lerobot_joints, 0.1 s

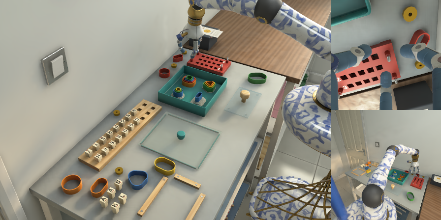R joints -17 60 -45 60 38 66 22, 687 -59 88, 10 -7 -99, 70 -70 13, 46, tips 0 -31 147, 27 15 146, -26 16 147. Torso joints 560. Base. Camera 132 1190 864, 37 -68 -64, -87 -49 2
{"j1.pos": -16.7, "j2.pos": 60.4, "j3.pos": -45.0, "j4.pos": 60.3, "j5.pos": 38.3, "j6.pos": 66.1, "j7.pos": 22.3, "grip.pos": 32, "thumb_x.pos": 0.0, "thumb_y.pos": -31.0, "thumb_z.pos": 146.6, "index_x.pos": 26.9, "index_y.pos": 15.4, "index_z.pos": 146.3, "middle_x.pos": -26.4, "middle_y.pos": 15.6, "middle_z.pos": 146.8, "t1.pos": 559.7, "forward.pos": 0.0, "left.pos": 0.0, "turn_left.pos": 0.0}

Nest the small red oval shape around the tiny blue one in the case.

{"j1.pos": -13.7, "j2.pos": 60.4, "j3.pos": -41.1, "j4.pos": 57.9, "j5.pos": 35.8, "j6.pos": 64.1, "j7.pos": 6.3, "grip.pos": 32, "thumb_x.pos": 0.0, "thumb_y.pos": -31.1, "thumb_z.pos": 146.6, "index_x.pos": 26.8, "index_y.pos": 15.4, "index_z.pos": 146.4, "middle_x.pos": -26.8, "middle_y.pos": 15.9, "middle_z.pos": 146.9, "t1.pos": 559.7, "forward.pos": 0.0, "left.pos": 0.2, "turn_left.pos": 0.0}
